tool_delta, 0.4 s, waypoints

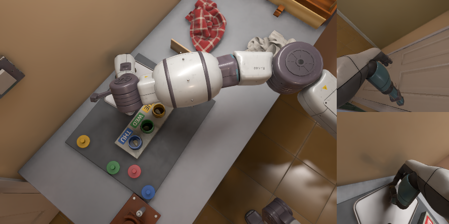R -120 851 412, -2 99 17, -7 -17 98, 1, tips 24 41 133, 27 70 135, 9 54 92. L -265 431 -286, -85 18 49, 38 -43 82, 119, tips 21 14 152, 30 -130 154, 6 -130 154. Base. Camera 870, 4 95 31, 100 -4 0

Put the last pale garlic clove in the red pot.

R454477465508521491499t500503499i500496499m500499493 L500500500 B500500500
